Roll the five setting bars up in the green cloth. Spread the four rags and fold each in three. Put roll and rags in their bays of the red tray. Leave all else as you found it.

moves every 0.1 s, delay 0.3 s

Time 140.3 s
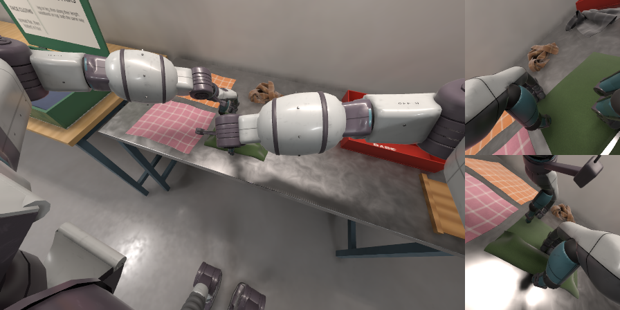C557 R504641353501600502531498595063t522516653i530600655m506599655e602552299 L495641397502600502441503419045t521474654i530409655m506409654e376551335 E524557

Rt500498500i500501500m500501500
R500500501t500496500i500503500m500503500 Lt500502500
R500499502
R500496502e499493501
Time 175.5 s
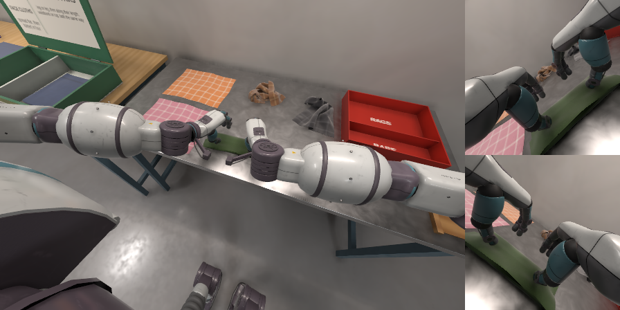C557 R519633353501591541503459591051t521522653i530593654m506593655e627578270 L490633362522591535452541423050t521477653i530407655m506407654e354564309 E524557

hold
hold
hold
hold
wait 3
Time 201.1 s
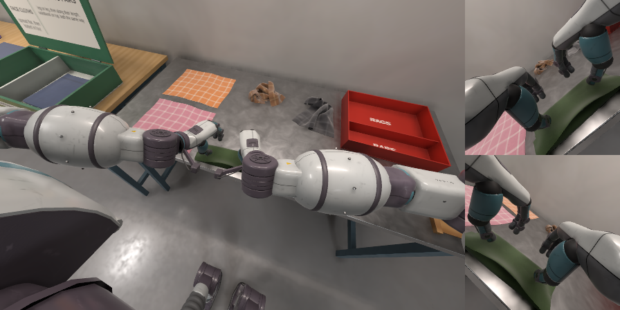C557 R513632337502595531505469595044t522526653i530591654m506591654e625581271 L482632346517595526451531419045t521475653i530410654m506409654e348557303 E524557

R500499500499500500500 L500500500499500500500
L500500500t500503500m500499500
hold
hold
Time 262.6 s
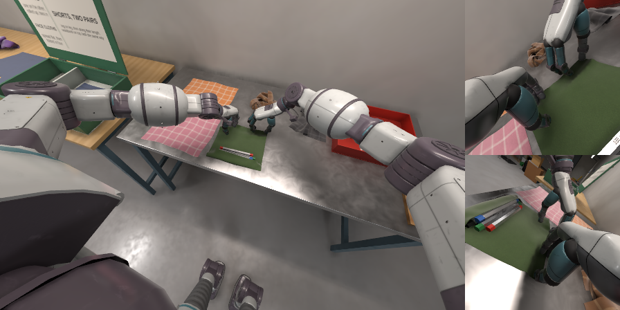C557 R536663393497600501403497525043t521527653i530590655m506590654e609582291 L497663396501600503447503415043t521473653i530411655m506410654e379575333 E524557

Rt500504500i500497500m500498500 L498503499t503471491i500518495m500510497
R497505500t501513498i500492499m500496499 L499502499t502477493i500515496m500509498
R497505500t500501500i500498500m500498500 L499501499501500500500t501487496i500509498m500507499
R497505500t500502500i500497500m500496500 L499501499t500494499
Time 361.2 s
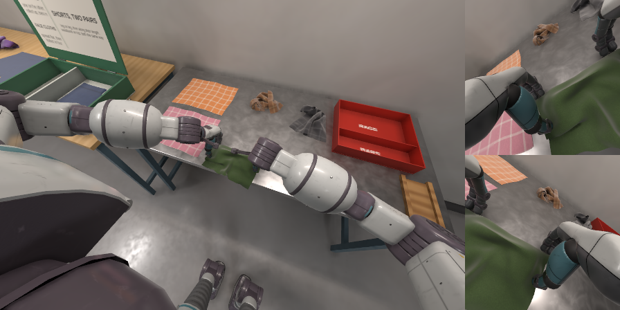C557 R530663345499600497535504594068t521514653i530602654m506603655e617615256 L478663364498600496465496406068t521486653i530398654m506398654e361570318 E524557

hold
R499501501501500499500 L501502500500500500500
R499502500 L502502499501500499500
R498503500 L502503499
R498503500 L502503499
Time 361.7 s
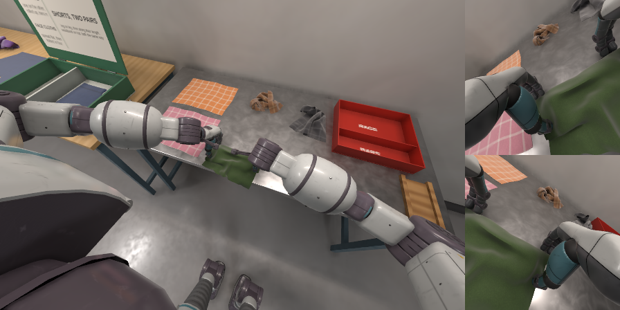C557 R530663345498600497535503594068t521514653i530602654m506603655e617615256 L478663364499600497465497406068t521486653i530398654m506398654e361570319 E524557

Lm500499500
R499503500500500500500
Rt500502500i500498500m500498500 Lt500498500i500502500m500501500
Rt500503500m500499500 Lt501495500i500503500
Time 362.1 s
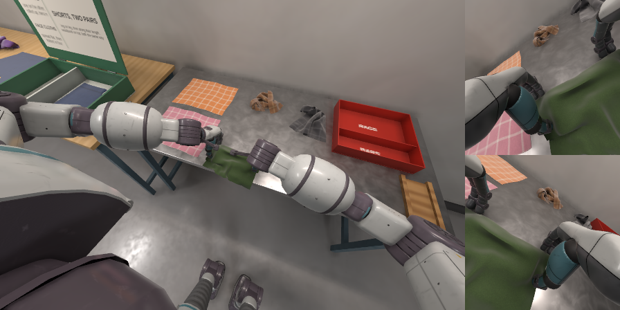C557 R529664345499600498535502594068t521514653i530602654m505602654e617616256 L479663364500600498465498406068t521487653i530398654m506398654e362571319 E524557

Rt501509500i500494500m500497500 Lt501488500i500507500m500503500
Rt502515499i500490500m500495500 Lt501481498i500512499m500506499
Rt502520498i500488499m500493499 Lt502478497i500514499m500508499
Rt502525495i500484497m500490498 Lt502480497i500513499m500509499
Rt501516497i500488498m500491499 Lt501490499m500507500
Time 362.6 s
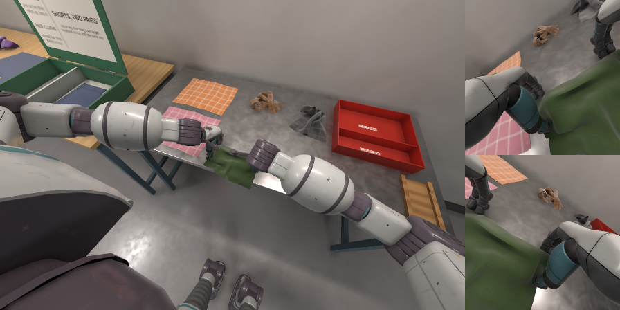C557 R529664345499600498535502594065t521515653i530600654m505601654e617616256 L479663364500600498465498406064t521483653i530400654m506399654e362571319 E524557

Rt500506499i500493499 Lt500498500i500504499m500505500
Rt500498502i500499501m500497501 Lt499503501i500502500m500504500
Rt500496502 Lt500503501m500502500
Rt500492502i500504501m500501501 Lt500507502i500498501m500499501
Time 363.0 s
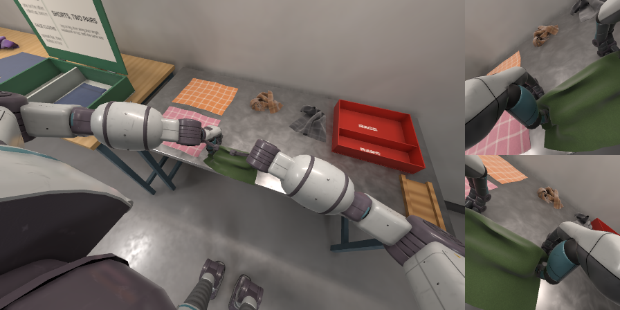C557 R529664345499600498535502594028t522539650i530584653m506590653e617616256 L479663364500600498465498406030t522462651i530414654m506410653e362571318 E524557

Rt500488502i500507501m500504501 Lt500511502i500494501m500496501
Rt500487502i500508501 Lt500511501i500493501m500496501
Rt500488501i500507501 Lt500511501i500493501
Rt500490501i500505501m500502500 Lt500508501i500494501
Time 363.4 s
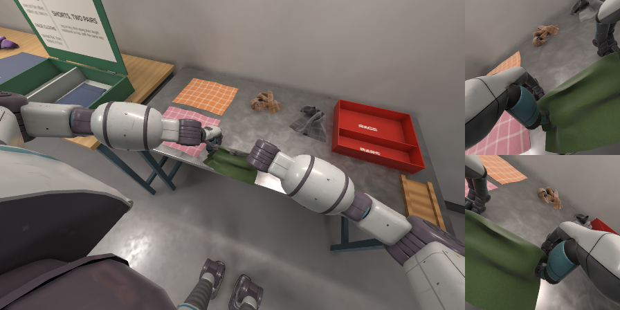C557 R529664345499600498535502594032t522535652i530586654m506589654e617616256 L479663364500600498465498406033t522466652i530414654m506411654e362571319 E524557

Lt500506501
Rt500495500 Lt500504500i500495500m500499500
Rt500503500i500499500m500499500 Lt500497500i501500500m500501500
Rt501510499i500495499m500497499 Lt501490499i500505500m500502500
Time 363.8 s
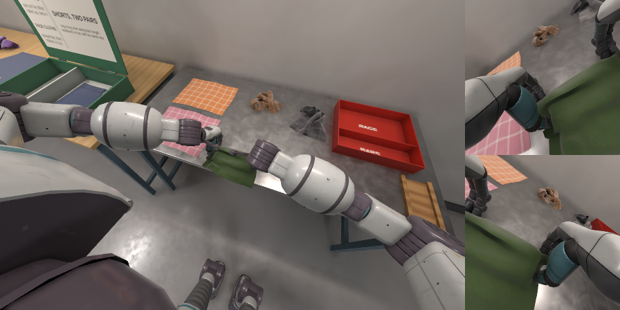C557 R529664345499600498535502594049t521523653i530592655m506593655e617616256 L479663364500600498465498406049t521477653i530409654m506408654e362571319 E524557

Rt501518498i500490498m500495499 Lt501483498i500510499m500505499
Rt502522495i500486497m500494498 Lt502477495i500514497m500507498
Rt502526493i500483496m501491498 Lt502475494i500517496m500509498
R500502501t502518495 Lt501484496i500511498
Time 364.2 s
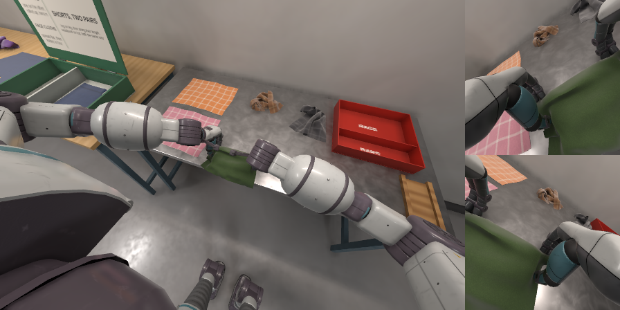C557 R529664345499600499535502594044t522526653i530591654m506591654e617616256 L479663364500600498465498406044t521474653i530409655m506409654e362571319 E524557

Rt501513497i500490498m500493499 Li499509498m500505499
Rt501507499i500494499m500496500 Lt501497499i500506499m500502500
Ri500495499m500496500 Lt501501501i500503500m500501501
Rt501501501i500497500m500498501 Lt501505502i500501501m500499502
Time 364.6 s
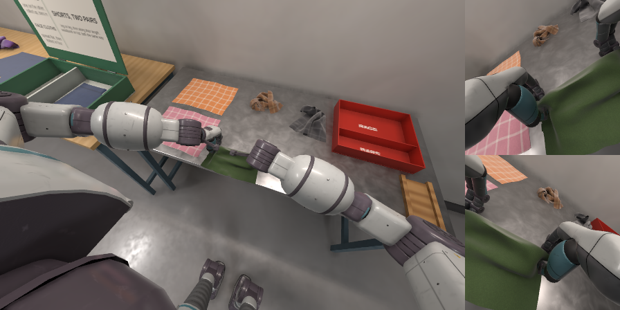C557 R529664345499600498535502594012t521547648i530577651m506582652e617616256 L479663364500600498465498406015t522455650i530420653m506418652e362571318 E524557

Rt502502500i500496500m500498501 Lt501506503i500500501
Rt501501500 Lt500502501i500502500m500500501
Rt502506499i500493499m500496500 Li500503500m500501500
Lt501498500m500502500
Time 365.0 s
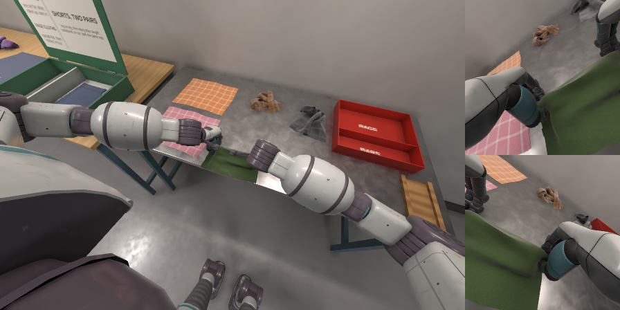C557 R529664345500600498535502594006t521550649i530574652m506578652e617616256 L479663364500600498465498406020t521459651i530420654m506419654e362571319 E524557

Rt502514495i500489496m500494498
Rt502515495i500488496m500494498 Li500503499
Rt503518493i499485495m500493498 Lt501497500m500501500
Rt503519492i499485495
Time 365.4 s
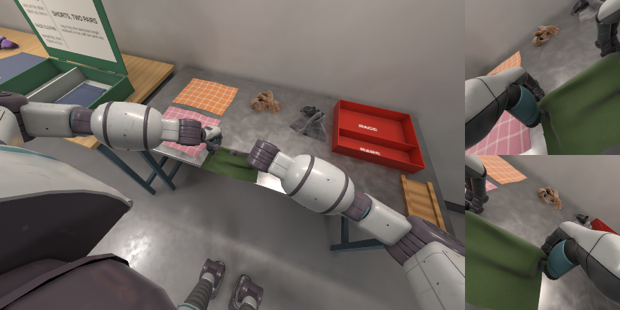C557 R529664345499600498535502594003t522551650i530572653m506575653e617616256 L479663364500600498465498406021t521461652i530420654m506420654e362571319 E524557

Rt503520492i499483494m500493498
Li500503500m500501500
Rt503521491i500482493m501493497
Rt503522491m501493497
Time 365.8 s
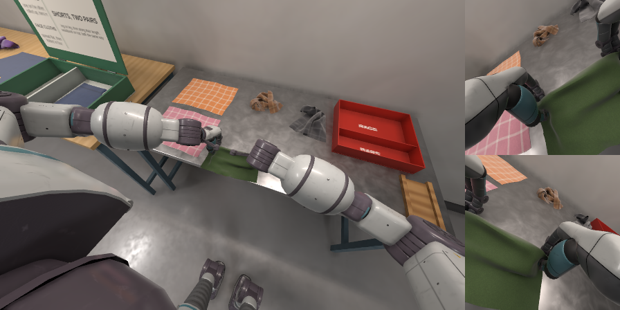C557 R529664345499600498535502594000t522552650i529572653m506572652e617616256 L479663364499600498465498406019t521460652i530421654m506421654e362571319 E524557

Ri500481493 Lt501497499i500504499
Rm500493497 Lm500501500
hold
Rt502523490i498481492m500493497
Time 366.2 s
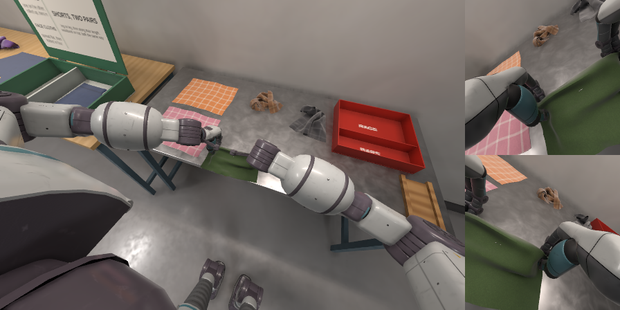C557 R529664345499600498535502594000t522552650i530572653m506571653e617616256 L479663364499600498465498406019t520460653i530421654m506421654e362571319 E524557

hold
hold
R500503500500500500500i499480492m501493497
hold
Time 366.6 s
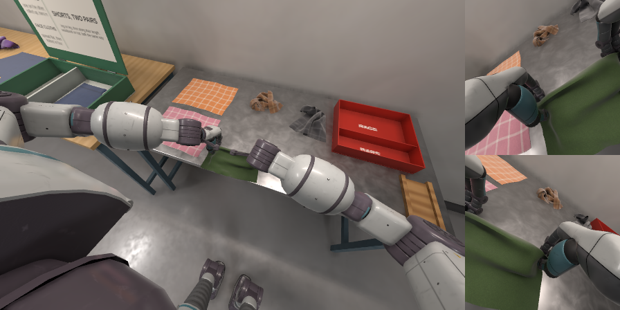C557 R529664345499600498535502594000t523552650i531571654m506569652e617616256 L479663364499600498465498406018t520460652i530422654m506422654e362571319 E524557

hold
hold
hold
hold
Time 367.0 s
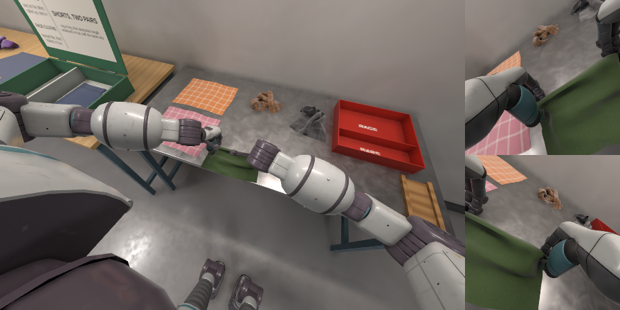C557 R529664345499600499535502594000t522552650i529572654m506569652e617616256 L479663364500600498465498406018t520460652i530422654m506422654e362571319 E524557

hold
hold
hold
hold
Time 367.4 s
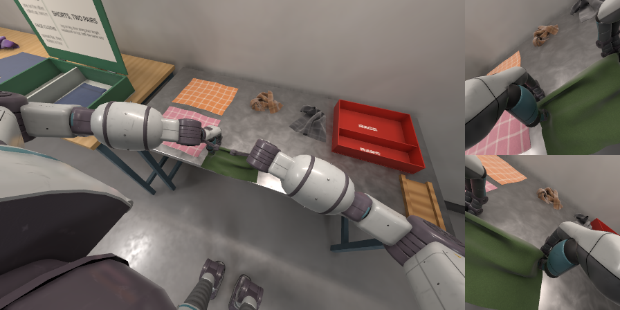C557 R529664345499600499535502594000t522552650i529572654m506569652e617616256 L479663364500600498465498406017t520460652i530423654m506422654e362571319 E524557

hold
hold
R500502500
R499501500 L501501500
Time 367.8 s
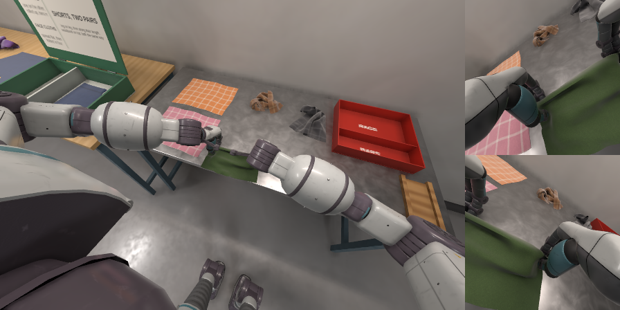C557 R529664345499600499535502594000t522552651i529572654m506569652e617616256 L479663364500600498465498406019t520461652i530422654m506422654e362571319 E524557

R499500500 L501499500
R499498500 L501498500
R499496500 L501496499
R499494501 L501495499
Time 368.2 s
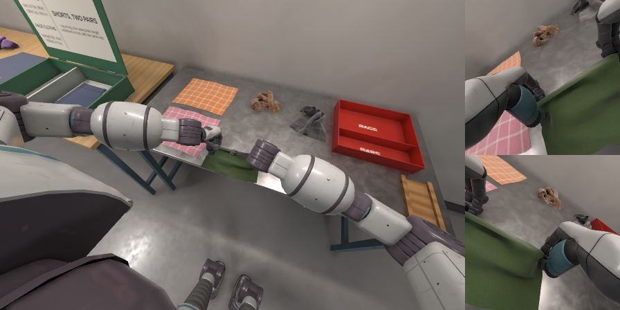C557 R529664345499600498535502594000t522552651i529572654m506569652e617616256 L479663364499600498465498406019t520461652i530422654m506422654e362571319 E524557

R499493501e501496504 L501494500
R499493500t503524490i500479492e501495504 L500494500
R499494500e501496503 L500494500t501497500
R499494500t503524489m500495498 L500494500t501497500i500502500m500501500
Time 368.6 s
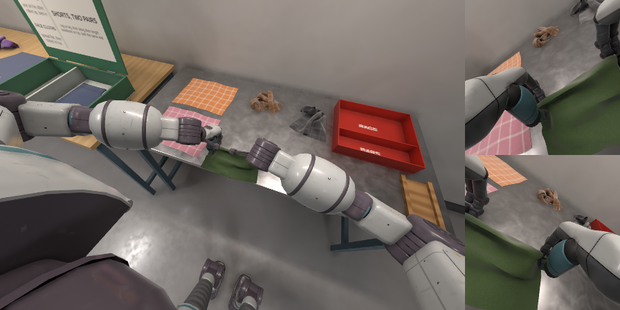C557 R529662345499600498535502594000t522552651i529571654m506567652e617615256 L479662363499600498465498406017t520460652i530423654m506422654e361570318 E524557

R499494500m500494498 L501494500t501497500i500502500
R499494500t503525489i498479491 L501494500t501496499i500503499m500502499
R500495500 L500495499t501495499i500504499m500503499
R500496500i498478491 L500497499t501495499i500504499
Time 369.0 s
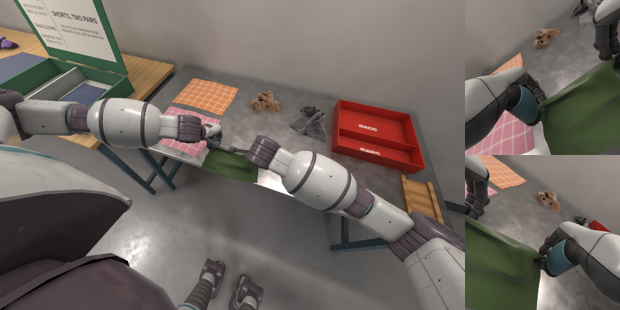C557 R528659345499600498535502594000t522553651i531571654m506567652e617614258 L479659363500600498465498406012t521456652i530425654m506423654e361569318 E524557

R500497500m501494497 L500498500t500495499m500502500
Lt500495499i500503500m500502500
Rt503526488 Lt500495498i500503499m500503499
R500500500 Lt500494498i500505499m500503499
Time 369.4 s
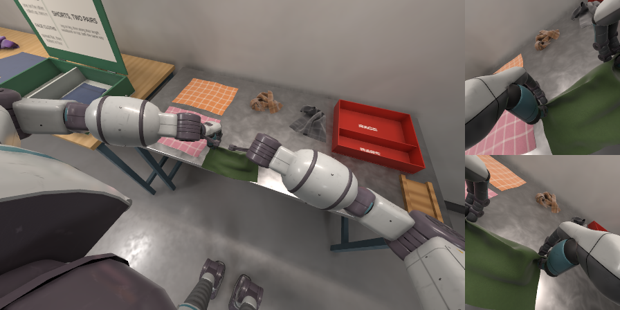C557 R528657345499600498535502594000t522553651i531571654m505566652e617614258 L480657363500600498465498406005t522452651i530429653m506425653e361568318 E524557

Lt501493498i500506498m500503499
hold
Lt501491497i499507498m500503500
Lt501490497i499508498
Lt501489496i499509497m500504499
Lt502487496i500510497m500504499
Lt502486495i500511496m500504499
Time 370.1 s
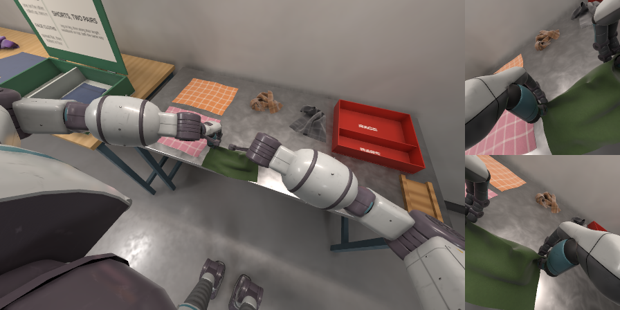C557 R528657346499600498535502594000t523553651i532571655m506566652e617613259 L480657363500600498465498406000t522449651i530430653m506429653e361568318 E524557

Lt502485495i500512496m501504499
Lt502484494i499513495m501505498
R500500499 L500500499t502483493i499514495
R499501498 L499501497t502481493m500506498
R498502496 L498502494t503481492i499515494
R497503494 L497503493t503479492i499516494
R498503493 L497503493t503478491i500517493m500506497
R498503493 L497503493i500518493m500507497
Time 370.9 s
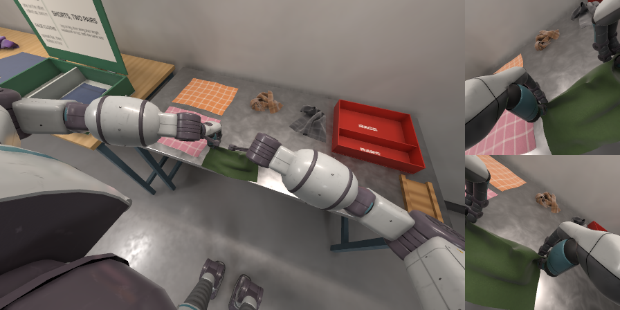C557 R528657345499600498535502594000t523553651i532571655m506566652e617614258 L480657363500600498465498406000t522449651i530431654m506431653e361568318 E524557

R498502494t502524490i497479492m500495498 L498502493t503479491i500516493m500506497
R497501495t501512495i498487495m500499499 L498501493t502490496i499509496m501503499
R498501495t500497501i499497499m500505502 L498500494t501503500i500500499m501497500
R498500494t500488502i500504500m500509502 L498501494t501511502i500493501m500493501
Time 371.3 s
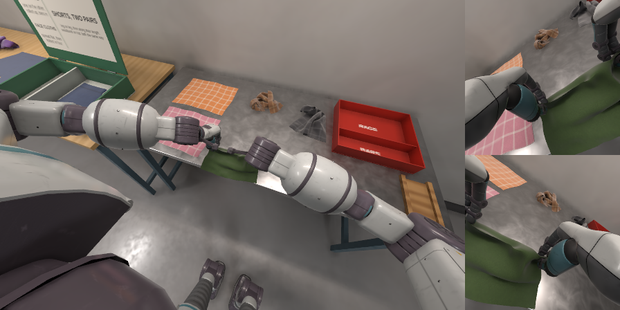C557 R527658343499600498535502594000t523553651i532571655m506566652e617615257 L478658360500600498465498406000t521448651i530432654m506432653e360568317 E524557

R498500494t500491502i500501500m500506502 L498501495t501509502i499496501m500495501
R498500495t500489501i500506500m500506501 L498500495t500511502i499493501m500494501
R498501496t500497500i500502500m500501500e501499501 L498500496t500504500i500497500m500498500
R498501496t500496500i500505500m500504500 L498500496t500506500i500495500m500495500
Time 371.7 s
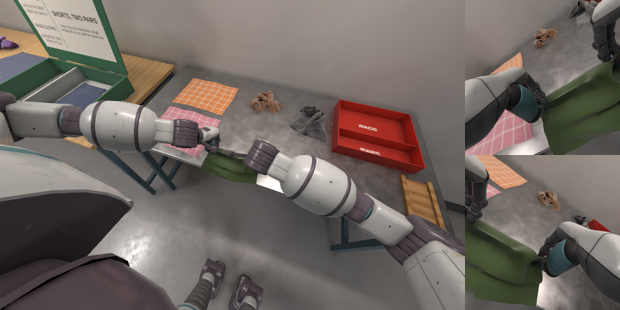C557 R526658340499600498535502594001t522549652i530571654m506570654e617616256 L478658357500600498465498406001t521451652i530430654m506429654e359568316 E524557

R499500497t500499500i500501500m500501500 L499500497t500501500i500499500m500499500
Rt500496500i500504500m500505500 L499500498t500504500i500496500m500496500
R500498499t500493500i500506500m500507500 L500498499t500506500i500494500m500494500
R499495499t500491500i500509500m500509500 L500495499t500508500i500491500m500491500
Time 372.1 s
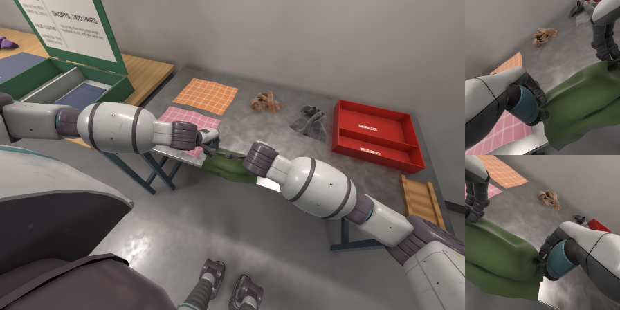C557 R525658338500600498535502594015t522540653i530576655m506575654e617616256 L477658355499600498465498406017t522460653i530424655m506424654e358568315 E524557

R499490500m500507500 L500490500
R500484500 L500485500i500497500
R500481500 L500481500m500499500
R500480500e502492508 L500479500
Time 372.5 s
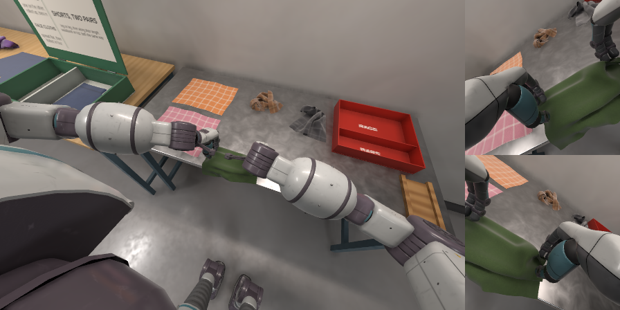C557 R525657338499600498535502594028t521534653i530582655m506583654e617615256 L476657355500600498465498406029t521467653i530417655m506417654e357567315 E524557

R500481500 L500481500
R501484500 L500485500
R500490500 L500490500
hold
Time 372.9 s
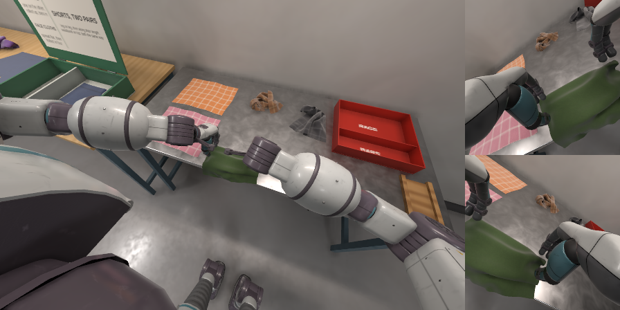C557 R525650338499600499535502594036t521530653i530586655m506586654e617613258 L476650355500600498465498406036t521470653i530414655m506413654e356564314 E524557

R500499500
L500500500
Le501497502
hold
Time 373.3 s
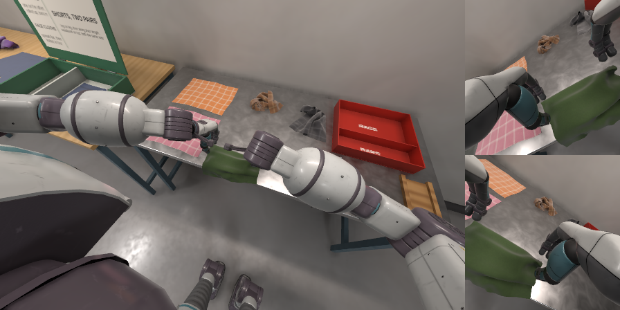C557 R525645338499600498535502594036t521530653i530586655m506586654e617612260 L476645355500600498465498406036t521470653i530414655m506413654e355562314 E524557

hold
hold
R498501501501499500500t500497500i500503500m500502500 L501501500501500500500t500503500i500497500m500497500
R496502501502498500500t500494500i500506500m500506500 L503502499502501499500t500507500i500494500m500494500
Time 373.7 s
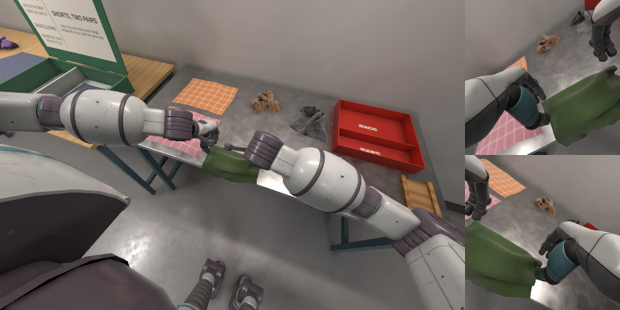C557 R525645338499600498535502594036t521530653i530586655m506586654e617612260 L476645355500600498465498406036t521470653i530414655m506413654e356561315 E524557

R494504501503498499500t500491500i500509500m500509500 L505504498503502499500t500510500i500491500m500491500
R492504501504497499500t500489500i500511500m500511500 L505504498504503498500t500511500i500489500m500490500
R491505502505496499500t500488500i500511500m500511500 L506505498504504498500t500511500i500489500m500489500
R491505502505496499500t500488500i500511500m500511500 L506505498504504498500t500512500i500488500m500489500
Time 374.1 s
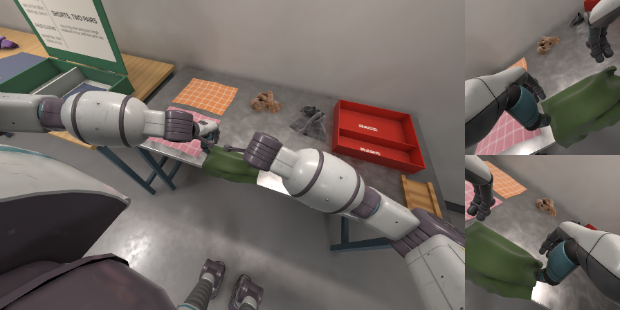C557 R524646338500600500533501594040t521528653i530588655m506588654e617612260 L477645355500600499465499406041t521472653i530411655m506411654e356562315 E524557

R491506502505496498500t500488500i500511500m500511500 L507506497505503498500t500512500i500489500m500489500
R492506503505496498500t500488500i500511500m500511500e499499502 L507506498505503498500t500512500i500489500m500489500
R492507502504496499500t500488500i500511500m500511500 L506507498504503498500t500512500i500489500m500488500
R493507502503497500500t500490500i500509500m500509500 L504507498503503498500t500509500i500491500m500491500
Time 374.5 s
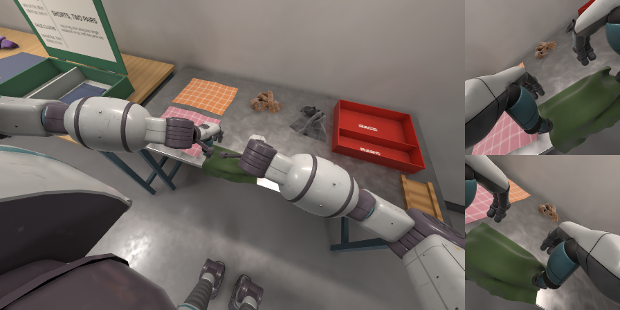C557 R520648339501600507528493596070t521513653i530603655m506604654e616613260 L480648354503600506459506409071t521488653i530396655m506396655e356564314 E524557

R495508501502498500500 L503507498502502499500
R497507501502499500500 L502507500502501499500
R499509501 L501509500m500499500
R499511500 L501511500
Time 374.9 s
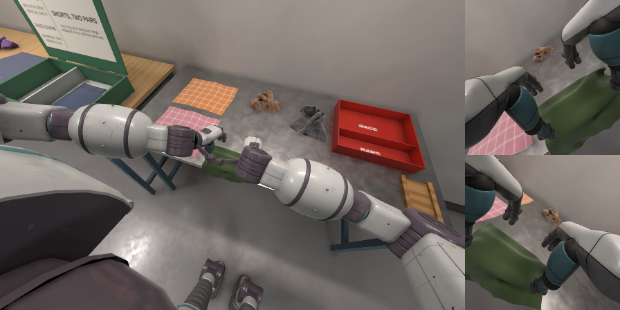C557 R518650340503599512523488596095t521500653i530615655m505615655e615614260 L482650353505599511456512411096t521500653i530384655m506384655e356566314 E524557

R499513500 L501513500
R500515500 L500514500
R501515500e501502497 L499515499
R500514499 L500514499
